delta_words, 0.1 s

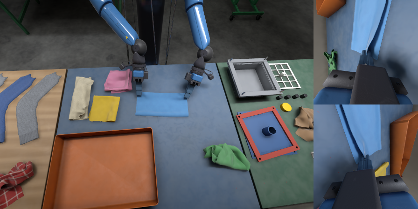R -57 674 348, -1 73 -68, -1 -68 -73, 2. L 202 675 341, -28 68 -67, 1 70 71, 2. Base. Camera 704, 5 92 39, 100 -6 0

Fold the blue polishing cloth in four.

R down 2 away 2 close 1 L left 1 down 2 away 1 tipaway 0 close 1 B500500500
